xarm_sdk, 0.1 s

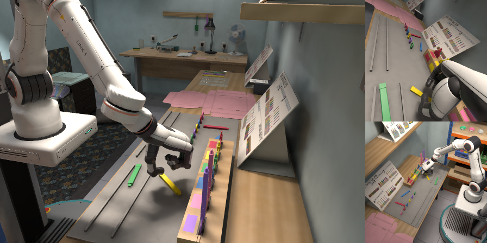R 575 -95 849, -1 0 -100, 69 72 0, 10, tips 24 44 155, 25 89 157, 9 62 105, -14 57 94, -31 56 85. Base. Camera 743 -712 1315, -18 89 -42, 98 21 3
arm.set_servo_cartesian([574.8, -95.1, 849.2, -179.9, -0.4, 136.0])
arm.set_gripper_position(64)
arm.move_thumb(24.2, 44.0, 155.0)
arm.move_index(25.1, 89.2, 157.1)
arm.move_middle(8.9, 61.7, 105.0)
arm.move_ring(-14.1, 57.0, 94.0)
arm.move_little(-30.6, 55.8, 84.5)
base.move(0.0, 0.0, 0.0)

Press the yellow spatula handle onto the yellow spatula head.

arm.set_servo_cartesian([575.5, -95.3, 848.5, -180.0, -0.3, 136.1])
arm.set_gripper_position(61)
arm.move_thumb(24.3, 44.1, 155.0)
arm.move_index(25.0, 89.0, 156.9)
arm.move_middle(8.9, 61.9, 105.1)
arm.move_ring(-14.2, 57.5, 93.6)
arm.move_little(-30.4, 55.9, 84.7)
base.move(0.0, 0.1, 0.0)
